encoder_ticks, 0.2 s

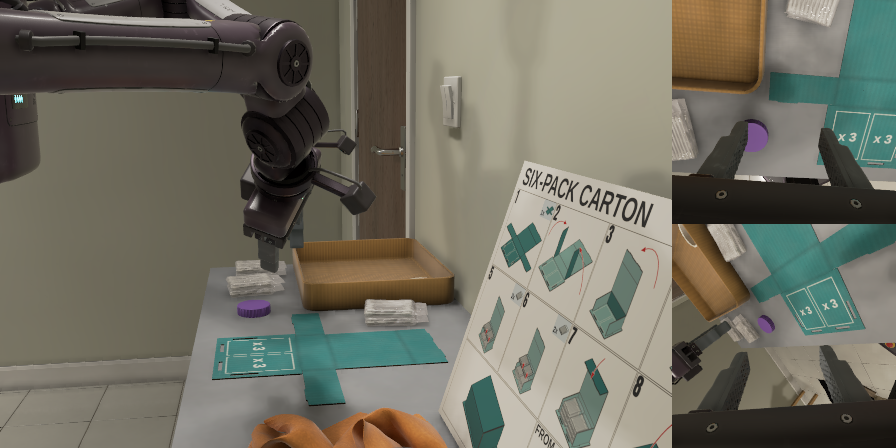R joints 64 71 -68 113 -57 24 -15, 448 -149 194, 4 72 -69, -48 -59 -65, 64. L joints 113 26 -126 97 -60 18 -24, 499 121 138, -1 -4 -100, -7 -100 4, 64. Torso joints 746. Base. Camera 359 -986 373, 18 97 -19, 98 -19 -2
2778,2850,1272,3329,1398,2321,1878,64,3328,2341,616,3156,1365,2249,1775,64,746,0,0,2048

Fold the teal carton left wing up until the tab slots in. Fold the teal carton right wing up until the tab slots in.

2889,2798,1162,3321,1386,2318,1870,64,3328,2341,616,3156,1365,2249,1775,64,746,0,0,2048
